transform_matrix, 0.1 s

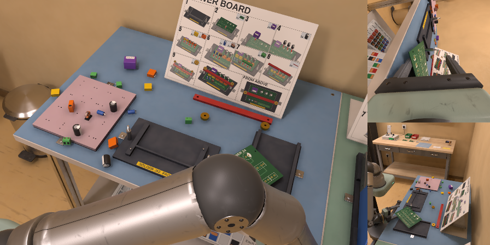R 403 -302 44, 52 83 -22, 11 18 98, 88. Base. Camera -12 -298 760, 61 22 -76, 40 -92 6
matrix: -0.848 0.114 0.517 0.403 0.529 0.184 0.828 -0.302 0.000 0.976 -0.216 0.044; gripper: 0.088
base: 0.000 0.000 0.000

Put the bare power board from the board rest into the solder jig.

matrix: -0.848 0.107 0.519 0.403 0.529 0.180 0.829 -0.302 -0.005 0.978 -0.209 0.044; gripper: 0.075
